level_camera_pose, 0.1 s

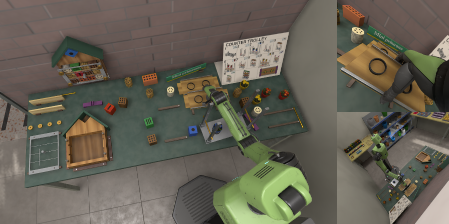R 235 1285 629, 2 100 0, -19 0 98, 96, tips 18 -15 121, 21 111 120, 4 110 124, -13 110 120. Base. Camera 1381, -1 92 38, 100 1 0
R559821407502600500481500598096t500500500i500500500m500500500r500500500 B500500500

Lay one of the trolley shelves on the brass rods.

R559815412506600498481503598096t497531503i500476506m500480502r501492502
